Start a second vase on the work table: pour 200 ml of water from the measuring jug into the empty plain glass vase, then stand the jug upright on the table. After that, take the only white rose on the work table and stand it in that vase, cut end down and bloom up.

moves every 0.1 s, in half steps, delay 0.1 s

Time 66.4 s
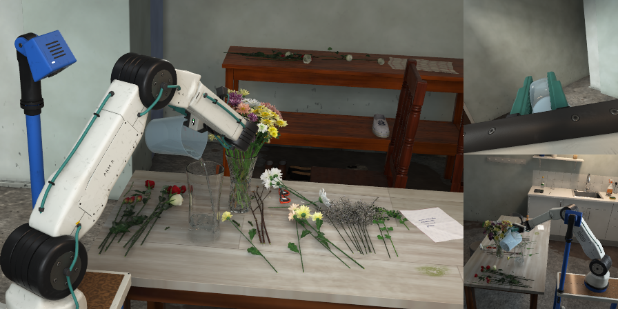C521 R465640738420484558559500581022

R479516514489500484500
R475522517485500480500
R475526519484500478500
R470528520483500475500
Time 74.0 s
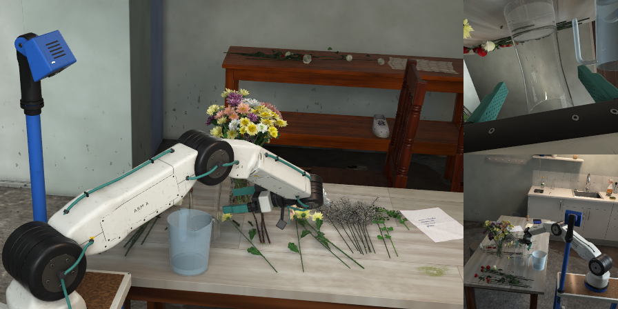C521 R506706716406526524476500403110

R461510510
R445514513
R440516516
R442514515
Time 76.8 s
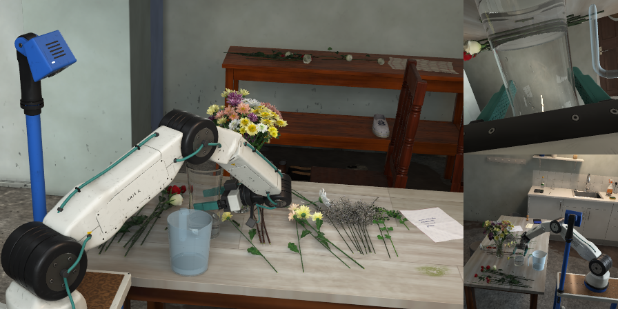C521 R485708721407526524476502403089

R502482501518500497500
R502484501520500496500
R502486501525500495500
R501484498530500493500
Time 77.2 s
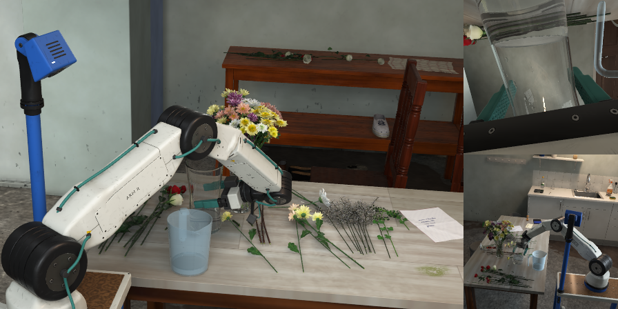C521 R485705722407525528476518405089

R499482497532498494500
R499480497534496492500
R497484497534496492500
R496484494534496492500
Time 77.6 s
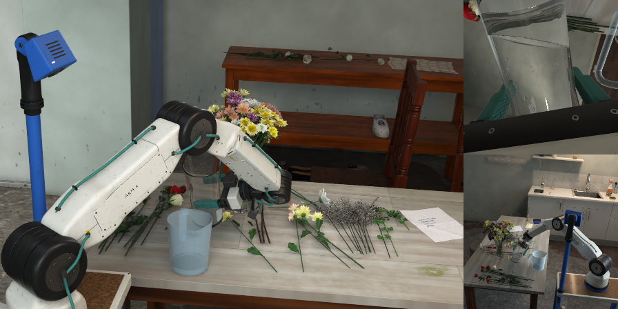C521 R485702721408523533480543412089

R494482492534494492500
R494482492536494493500
R494486492534496494500
R494488492531496495500
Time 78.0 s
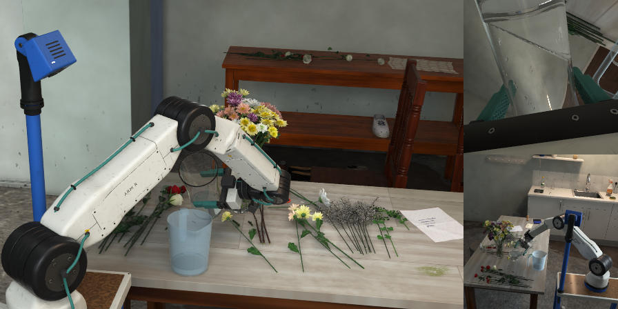C521 R483699720408520535486566426089

R494488492531496495500
R494490492531496495500
R496490492528498497500
R496488494525498495500
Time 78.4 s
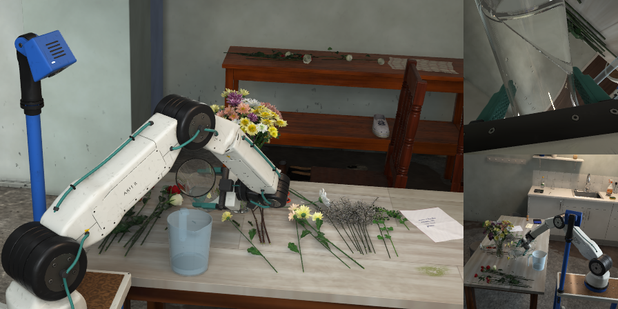C521 R482697718408515537490581443089

R496488494522496497500
R496488494522496497500
R497488495520498498500
R497488495517500499500
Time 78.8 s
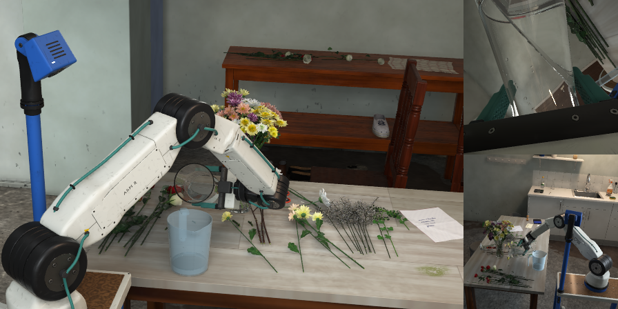C521 R481695717408512537494589456089

R499490496515500499500
R499490497513500498500
R499490497511500499500
R501492498509500499500
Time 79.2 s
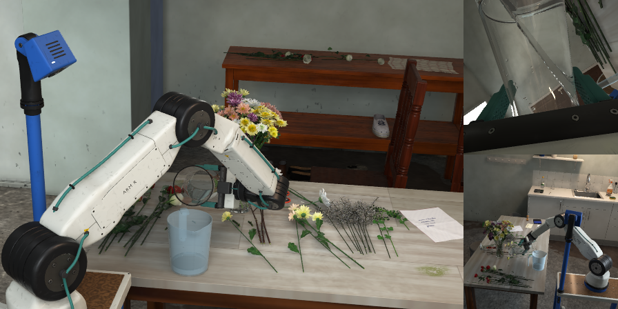C521 R481694716408510538495593463089

R501492498508500501500
R500492500506500500500
hold
hold
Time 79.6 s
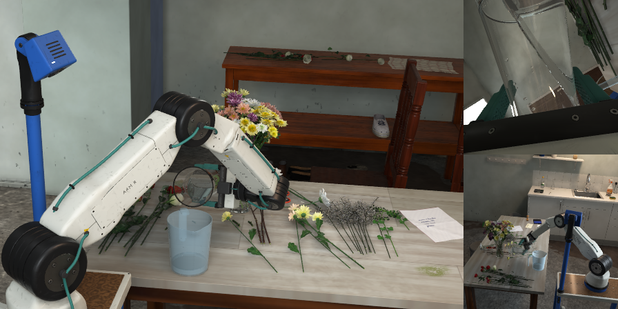C521 R481693716408509538495594467089

hold
R498496499504500501500
hold
R501496498
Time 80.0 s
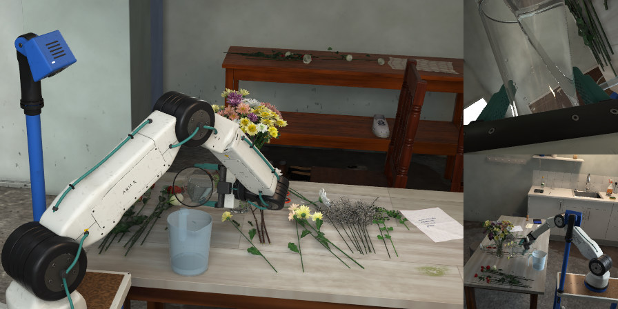C521 R481693716408508538495595468089

hold
hold
hold
hold
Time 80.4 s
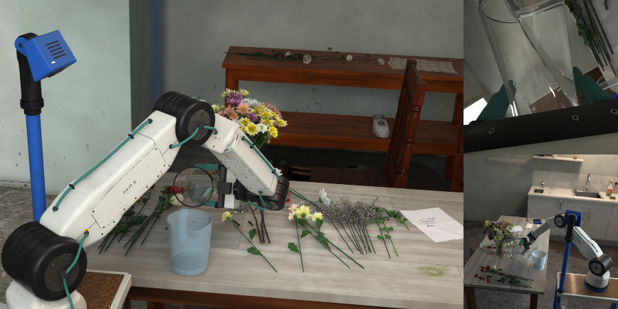C521 R481693716408508538495595468089

hold
hold
hold
hold
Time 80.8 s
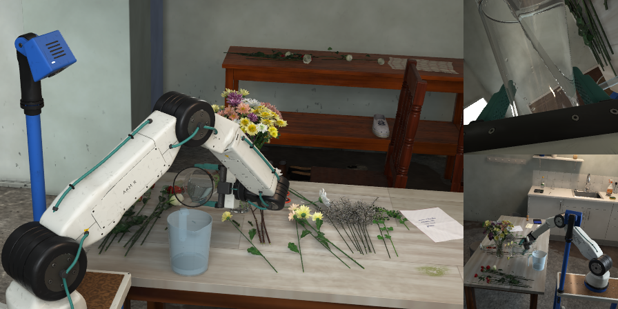C521 R481693716408508538495595468089

hold
R500494500504500499500
R500492500506500500500
R498492499506500500500
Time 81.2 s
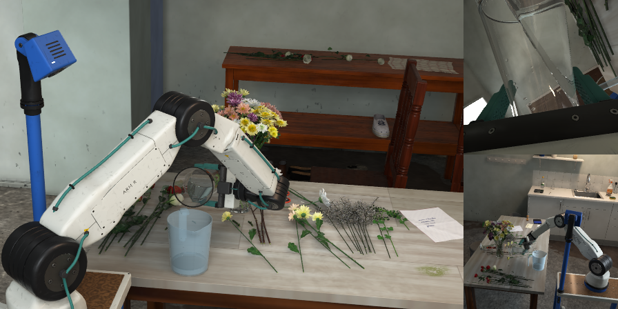C521 R481693716408508538495595470089

R499492497506500500500
R501492498509500499500
R501492498
R500492500506500500500
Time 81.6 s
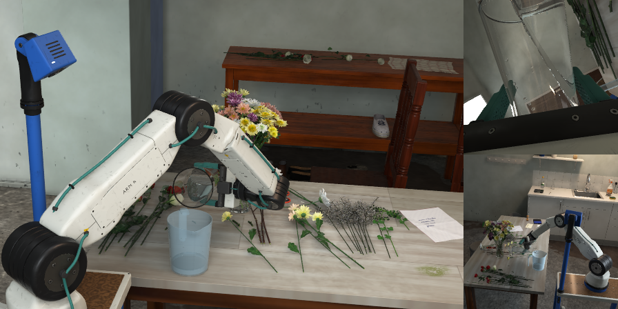C521 R481692716408507539496596473089

R498492499506500500500
R499494497506500500500
R501492498506500500500
R501492498
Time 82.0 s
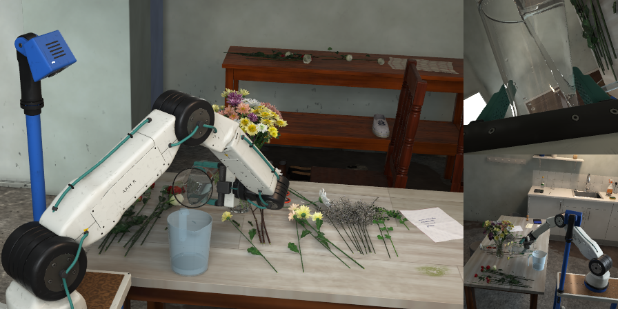C521 R481691716408506539496597477089

R498494499504500499500
R498494499
R500494500
R501494498504500501500
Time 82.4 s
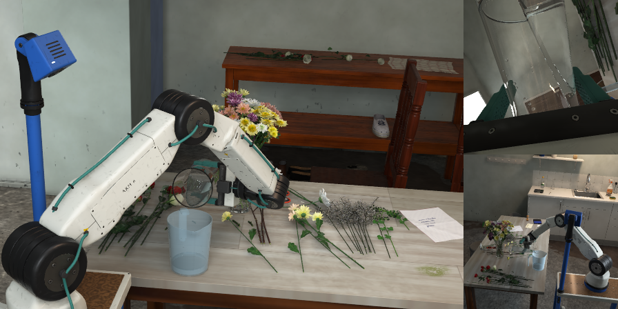C521 R481690716408506539497597478089

hold
hold
hold
hold
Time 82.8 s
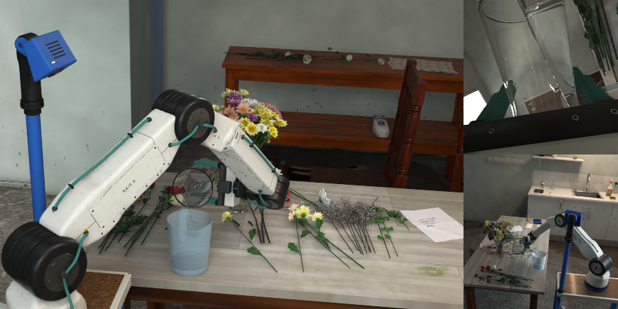C521 R481690715408505539497598479089

hold
hold
hold
hold
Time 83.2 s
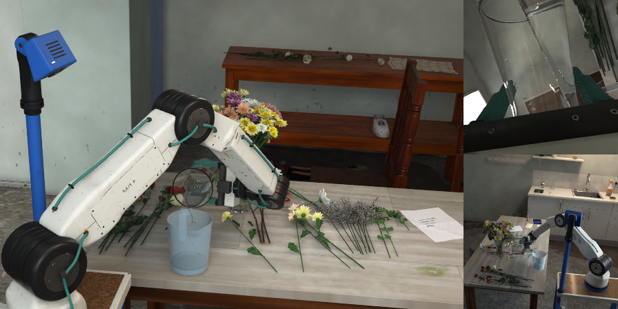C521 R481690715408505539497598479089

hold
hold
hold
hold
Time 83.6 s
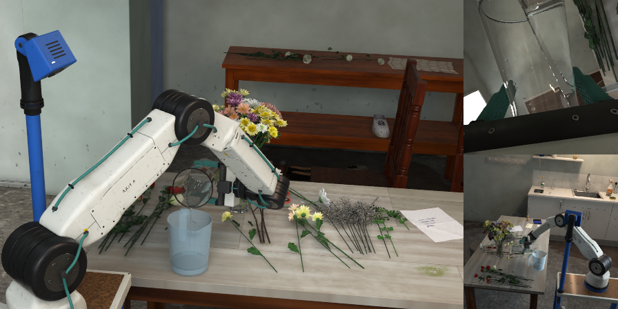C521 R481690715408505539497598479089

hold
hold
hold
hold
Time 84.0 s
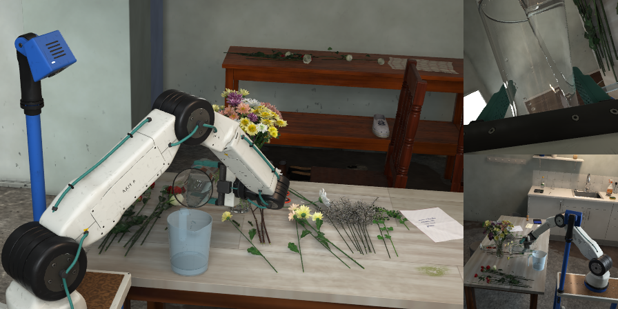C521 R481690715408505539497598479089

hold
R500494500504500499500
hold
hold
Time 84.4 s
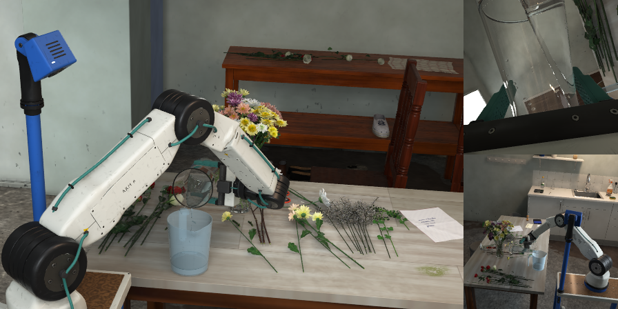C521 R481690716408505539497598480089

hold
hold
hold
hold
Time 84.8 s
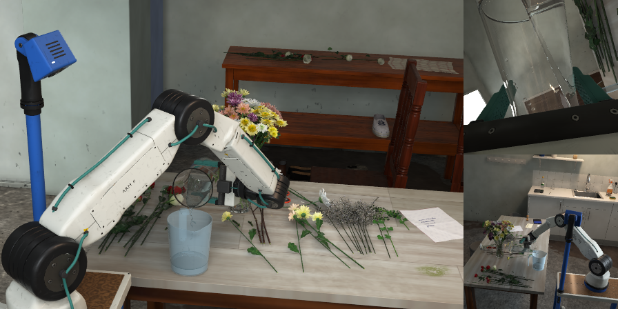C521 R481690716408505539497598480089

hold
hold
hold
hold
